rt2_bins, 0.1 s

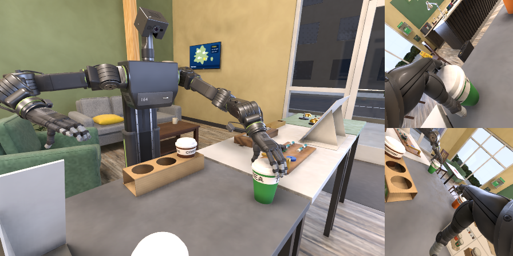R 446 -421 202, 20 17 -96, 74 62 26, 81, tips 13 -31 89, 18 110 90, 3 110 91, -11 111 88, -26 105 70. L 732 68 105, 16 -4 -99, -95 26 -16, 81, tips 13 17 100, 18 -95 101, 4 -96 103, -11 -95 99, -23 -83 89. Base. Camera 1048 -441 387, -78 57 -26, 59 81 0

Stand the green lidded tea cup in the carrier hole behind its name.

0 128 128 128 128 128 128 0 128 128 128 128 128 128 128 128 128 128 128 128 128 128 128 128 128 128 128 128 128 8 128 127 128 128 132 128 128 133 127 128 132 128 128 132 129 128 128 128
